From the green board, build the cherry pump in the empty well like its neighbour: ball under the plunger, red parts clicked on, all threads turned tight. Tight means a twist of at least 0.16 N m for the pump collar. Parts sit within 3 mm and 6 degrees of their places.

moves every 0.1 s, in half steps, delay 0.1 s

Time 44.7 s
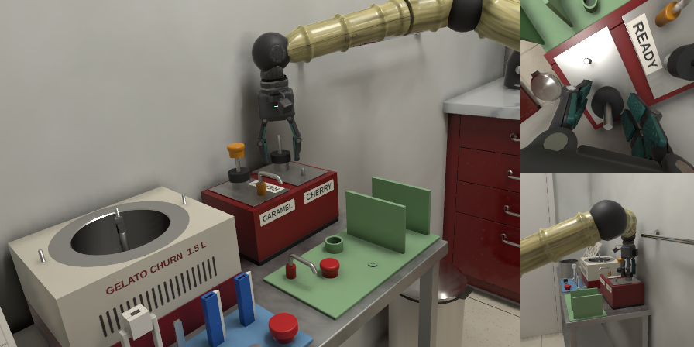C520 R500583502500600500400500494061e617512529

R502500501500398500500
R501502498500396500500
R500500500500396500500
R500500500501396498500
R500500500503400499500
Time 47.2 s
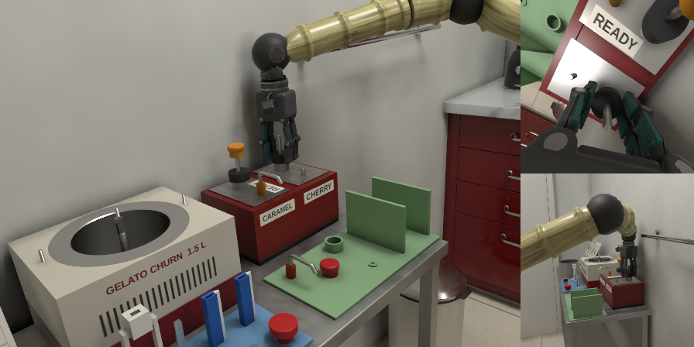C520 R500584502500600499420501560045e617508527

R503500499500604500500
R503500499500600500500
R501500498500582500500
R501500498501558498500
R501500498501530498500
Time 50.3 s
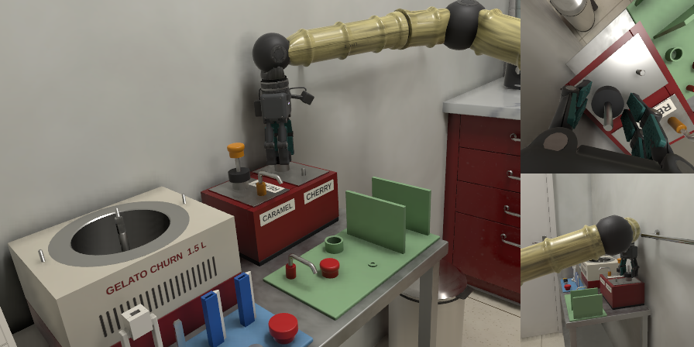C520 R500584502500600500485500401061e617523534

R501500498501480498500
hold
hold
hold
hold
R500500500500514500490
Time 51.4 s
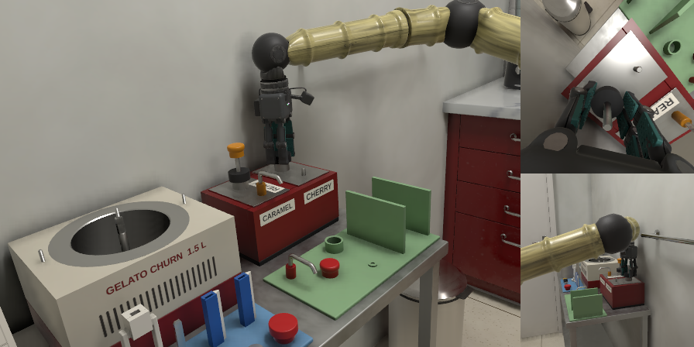C520 R500584502501600500459500409046e617521533

R500500500500606500500
R500500500500604500500
R500500500502604501500
R500500500500602500500
R500500500500604500500
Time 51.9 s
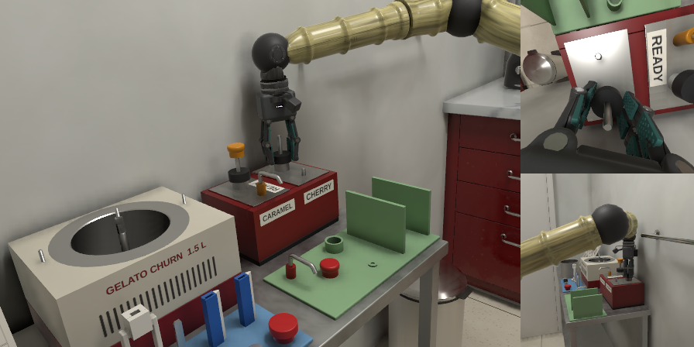C520 R501584502501600500401501485046e617515530

R498500499502604501500
R498500499502604501500e499462480
R498500499500604500500
R500502500500604500500
R500502500502604501500
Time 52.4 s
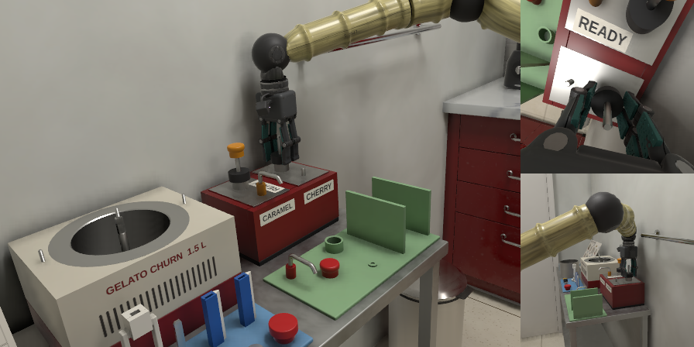C520 R500584502501600500434501575046e617506526

R500502500502592501500
R500500500500570500500
R500500500500546500500
hold
hold
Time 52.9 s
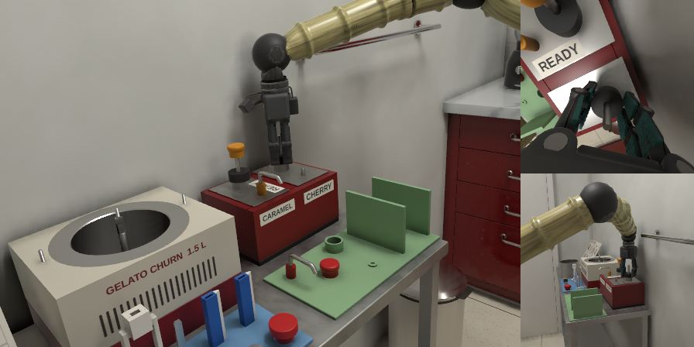C520 R500584502500600500503500600046e617499522

hold
R500500500500500500515
hold
hold
hold
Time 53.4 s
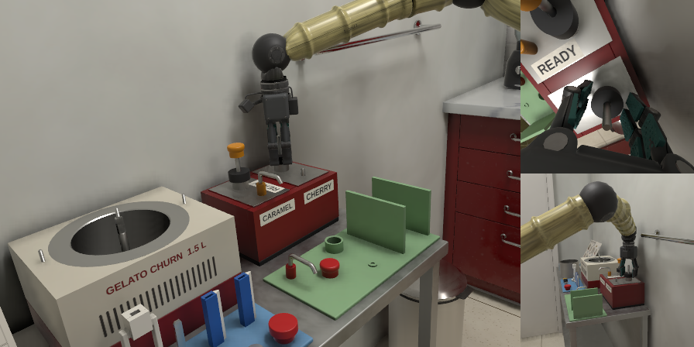C520 R501584502500600499505501600061e617499521

R500500500502486501500
R500500500502460501500
R501500498500434500500
R501500498500412500500
R498500499500400500500
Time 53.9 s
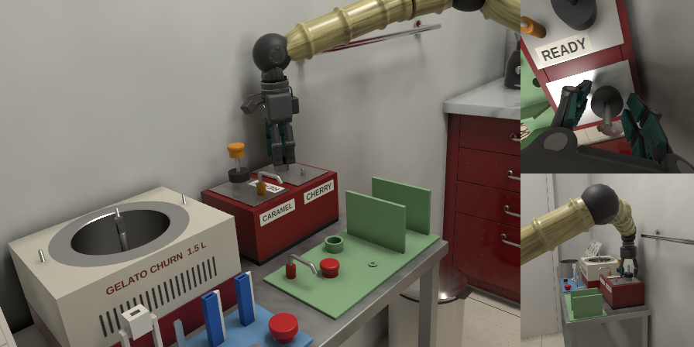C520 R501584502500600500476500597061e617502523

R498500499501396498500
R500500500501396498500
R500500500500398500500
R500500500500398500500
R501500498500396500500
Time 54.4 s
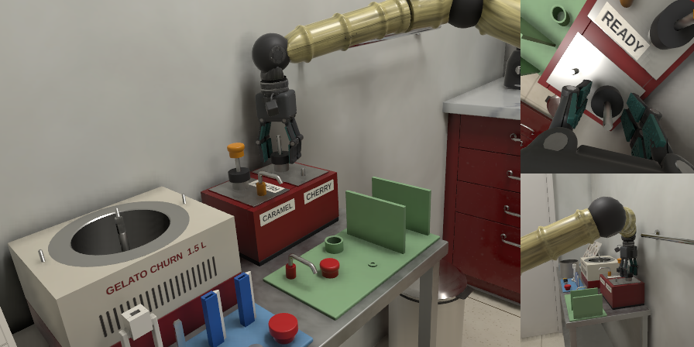C520 R500584502500600500406500534061e617511529

R501502498500396500500
R500500500501398498500
R500500500501396498500
R498500499500394500500
R500500500500398500500
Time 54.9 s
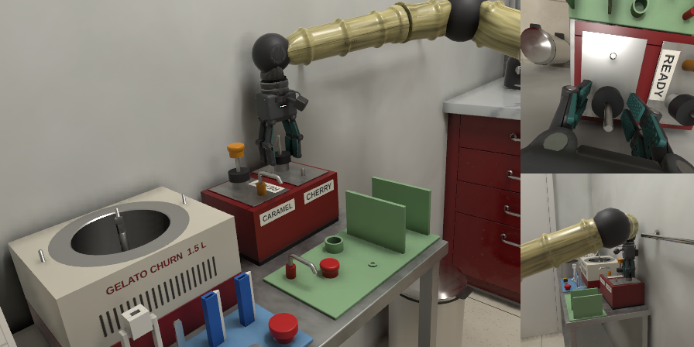C520 R500584502500600500421500439061e617519532

R500500500500398500500
R499500497500408500500
R501502498500428500500
R500500500500454500478
hold
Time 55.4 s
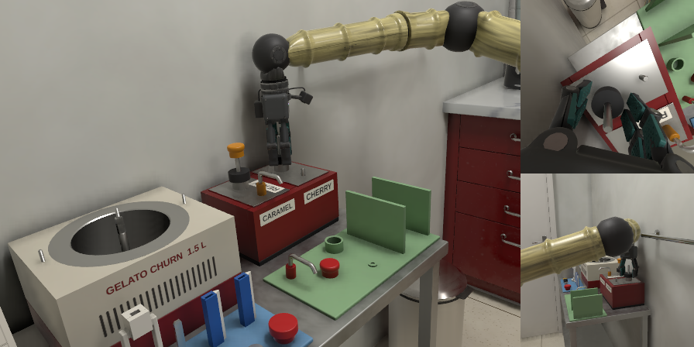C520 R500584502500600499497499400061e617525534

hold
hold
hold
hold
R500500500502514501491
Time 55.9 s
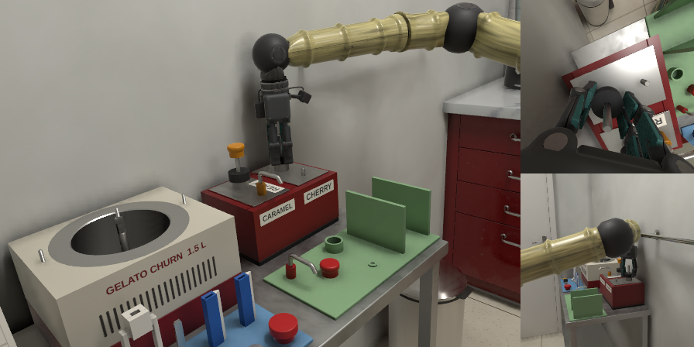C520 R500584502500600499505499400045e617525534

R500500500502540501500
R500500500500566500500
R500500500500588500500
R500500500500600500500
R500500500500604500500
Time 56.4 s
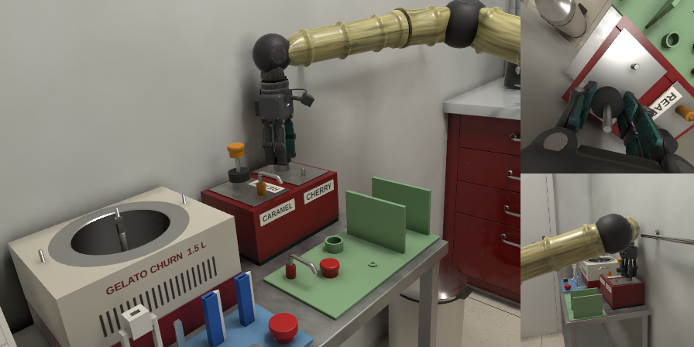C520 R500584502500600500450500413045e617522533

R500500500500604500500
R500500500500604500500
R501500498500604500500
R501500498500604500500
R500500500500606500500
